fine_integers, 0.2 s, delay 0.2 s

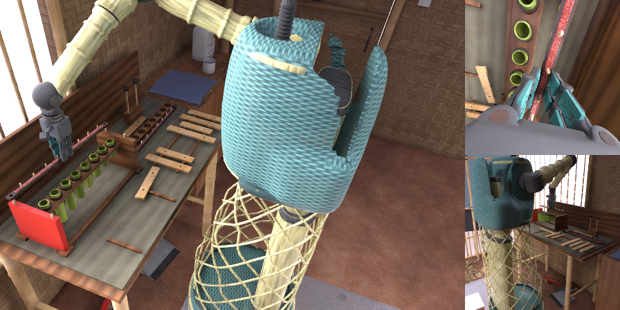R 710 223 227, -1 -1 -100, 99 -11 0, 20. Base. Camera -59 1007 1084, 16 -75 -64, -95 -28 10
71042,22279,22735,23423,20893,-149,1955,0,0,0

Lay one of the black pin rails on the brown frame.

70978,22164,22250,23417,20896,-140,1183,-2,0,-1
